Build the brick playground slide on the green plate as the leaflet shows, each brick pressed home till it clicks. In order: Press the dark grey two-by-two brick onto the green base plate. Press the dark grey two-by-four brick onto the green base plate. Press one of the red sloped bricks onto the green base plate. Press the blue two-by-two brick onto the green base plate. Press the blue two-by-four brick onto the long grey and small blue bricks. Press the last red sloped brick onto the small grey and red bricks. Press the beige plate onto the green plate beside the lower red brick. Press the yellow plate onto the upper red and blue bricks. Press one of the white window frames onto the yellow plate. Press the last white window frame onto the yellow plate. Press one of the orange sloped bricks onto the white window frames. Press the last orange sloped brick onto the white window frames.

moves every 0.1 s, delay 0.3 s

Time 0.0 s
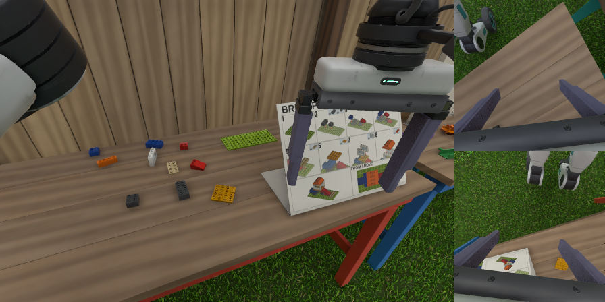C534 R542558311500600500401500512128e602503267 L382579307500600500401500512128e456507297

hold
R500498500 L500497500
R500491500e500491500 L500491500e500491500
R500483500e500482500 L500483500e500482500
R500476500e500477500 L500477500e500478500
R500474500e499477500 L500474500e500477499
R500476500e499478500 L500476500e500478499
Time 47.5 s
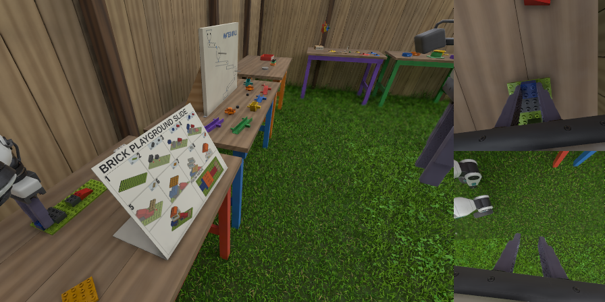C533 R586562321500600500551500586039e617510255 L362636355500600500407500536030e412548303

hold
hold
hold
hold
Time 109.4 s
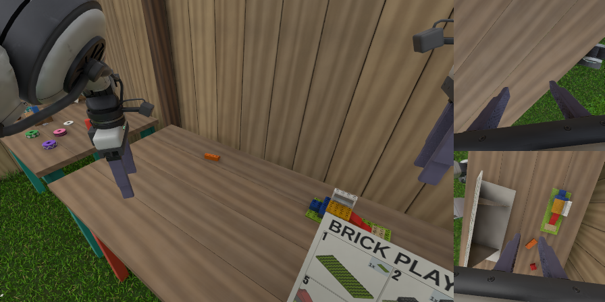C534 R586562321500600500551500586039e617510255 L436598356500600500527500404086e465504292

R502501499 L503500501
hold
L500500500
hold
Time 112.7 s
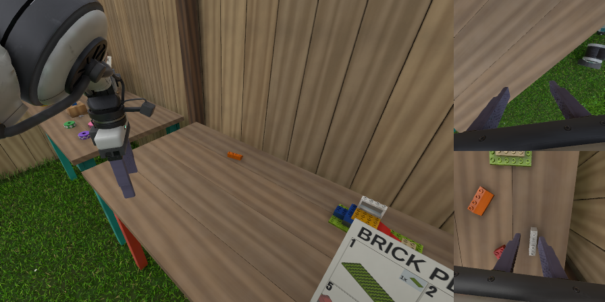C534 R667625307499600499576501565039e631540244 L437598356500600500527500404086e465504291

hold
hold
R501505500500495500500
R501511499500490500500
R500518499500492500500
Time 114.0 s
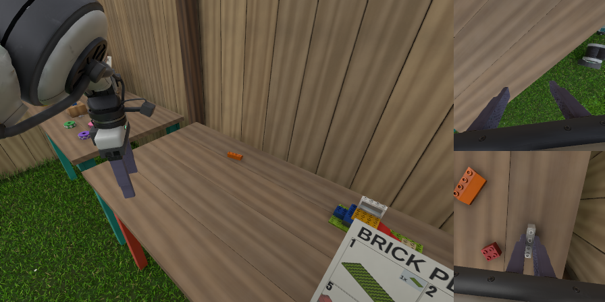C534 R670634307500600499570500572015e629545248 L437598356500600500527500404086e465504292

R498490500
R493478500
R481469501e507480482 Le500500500
R467467503e507480481
R458471506e505485484
R454477508e502489488
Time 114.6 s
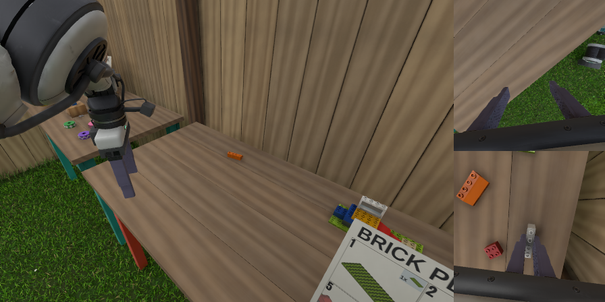C534 R669630307500600500570500572015e630543245 L437598356500600500527500404086e465504292

R451483511e500492497
R451486514e497492505
R451489517500499501500
R452491521
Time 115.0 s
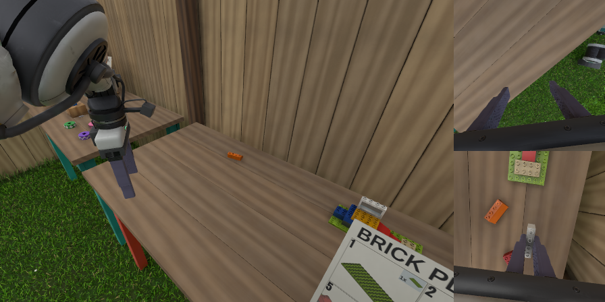C534 R652617310501600500570500572015e632536238 L437598356500600500527500404086e465504292

R453493524
R454496527
R456498530
R459500533
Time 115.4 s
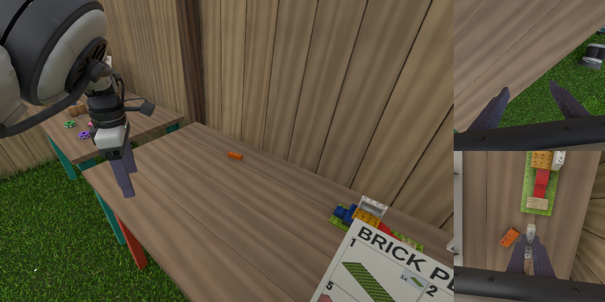C534 R631612317500600500569500572015e630532243 L437598356500600500527500404086e465504292

R462502535e475496537
R464505536
R470509533
R477512528501499500500
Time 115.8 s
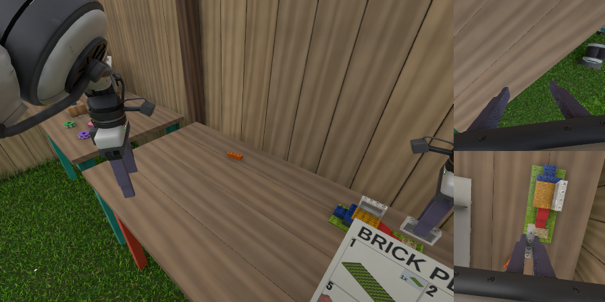C534 R612611330500600499569501572015e623530257 L437598356500600500527500404086e465504292

R486512518
R493511509
R499509503
R500506501
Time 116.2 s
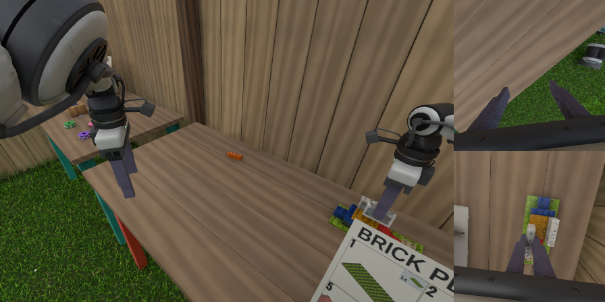C534 R599615344500600499569501572015e611532272 L437598356500600500527500404086e465504292

R500503500
R500501500
hold
hold
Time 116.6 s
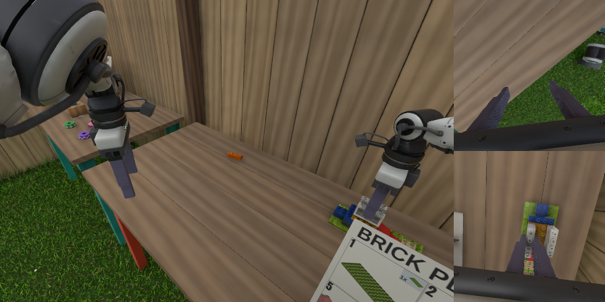C534 R597619346500600500569500573015e609534274 L437598356500600500527500404086e465504292

R500501500
R500502500
R500503500
R500503500
R500503500
R500504500
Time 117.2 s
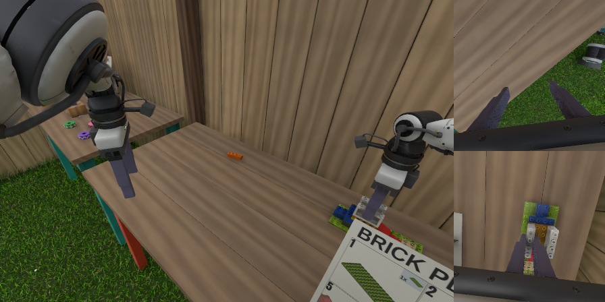C534 R597619347500600500569500573015e609535274 L437598356500600500527500404086e465504292

R500505500
R500507500
R500511500
R500513500
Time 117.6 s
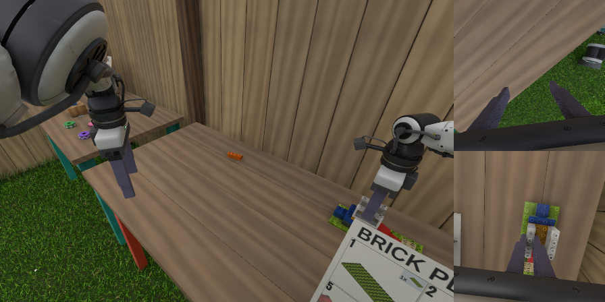C534 R597621347500600500569500573015e609535274 L437598356500600500527500404086e465504292

hold
hold
hold
R501506500
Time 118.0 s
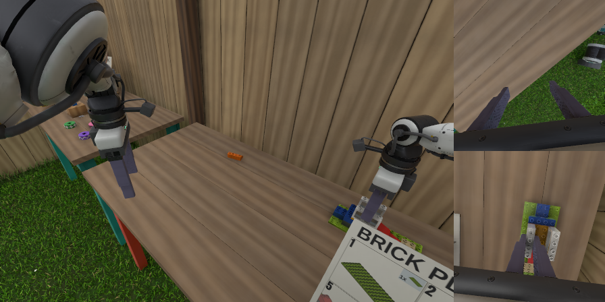C534 R597622347500600500569500573015e609536275 L437598356500600500527500404086e465504292

R501502500499500500514
R500501500
R500501499500500500500
hold
R501500500
